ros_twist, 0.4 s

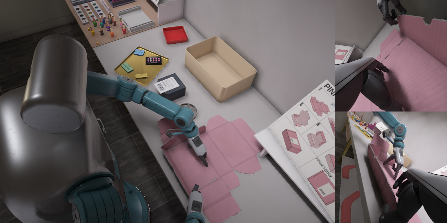R 357 -257 42, 16 24 -96, 69 67 28, 28, tips 16 17 107, 16 77 107, 6 44 74. L 494 -89 11, 13 1 -99, -15 99 -1, 77, tips 14 16 122, 14 -108 123, 6 -44 74. Base. Camera 135 -437 1030, 28 51 -81, 88 -48 1

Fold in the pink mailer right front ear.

right_twist: {linear: {x: 0.002, y: -0.001, z: -0.001}, angular: {x: 0.00, y: 0.00, z: 0.00}}
right_gripper: {position: 0.029}
right_thumb: {thumb_x: 0.000, thumb_y: 0.000, thumb_z: 0.000}
right_index: {index_x: 0.000, index_y: 0.000, index_z: 0.000}
right_middle: {middle_x: 0.000, middle_y: 0.000, middle_z: 0.000}
left_twist: {linear: {x: 0.000, y: 0.000, z: 0.000}, angular: {x: 0.00, y: 0.00, z: 0.00}}
left_gripper: {position: 0.061}
left_thumb: {thumb_x: 0.003, thumb_y: -0.007, thumb_z: 0.002}
left_index: {index_x: 0.003, index_y: 0.002, index_z: 0.000}
left_middle: {middle_x: 0.000, middle_y: 0.000, middle_z: 0.000}
cmd_vel: {linear: {x: 0.000, y: 0.000}, angular: {z: 0.000}}
